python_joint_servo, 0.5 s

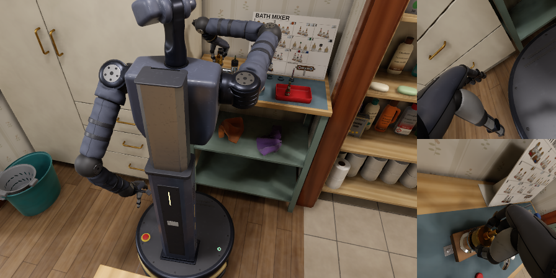R joints 102 17 -98 92 70 -105 120, 571 -79 973, 0 1 -100, 65 -76 -1, 22, tips 15 22 124, 15 72 125, 6 45 63, -10 43 56, -22 42 51. L joints -46 13 -13 74 52 15 -36, 68 242 409, 0 0 -100, -100 0 0, 96, tips 15 12 123, 21 -106 124, 4 -106 125, -13 -107 122, -28 -104 102. Torso joints 627. Base. Camera -770 -229 1673, 72 10 -68, 16 -99 1
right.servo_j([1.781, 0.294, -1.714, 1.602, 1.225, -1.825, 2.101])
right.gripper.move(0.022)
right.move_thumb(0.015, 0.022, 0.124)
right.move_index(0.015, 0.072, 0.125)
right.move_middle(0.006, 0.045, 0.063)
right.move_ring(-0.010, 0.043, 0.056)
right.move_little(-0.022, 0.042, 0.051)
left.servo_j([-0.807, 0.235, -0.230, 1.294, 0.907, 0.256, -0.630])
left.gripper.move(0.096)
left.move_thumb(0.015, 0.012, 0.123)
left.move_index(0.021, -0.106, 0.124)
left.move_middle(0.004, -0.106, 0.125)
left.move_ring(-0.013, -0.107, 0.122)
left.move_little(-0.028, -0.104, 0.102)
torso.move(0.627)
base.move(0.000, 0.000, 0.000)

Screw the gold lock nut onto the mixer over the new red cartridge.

right.servo_j([1.815, 0.273, -1.757, 1.584, 1.266, -1.814, 2.138])
right.gripper.move(0.029)
right.move_thumb(0.015, 0.017, 0.124)
right.move_index(0.015, 0.076, 0.125)
right.move_ring(-0.011, 0.043, 0.055)
left.servo_j([-0.808, 0.236, -0.229, 1.296, 0.907, 0.254, -0.630])
base.move(0.000, 0.000, 0.001)
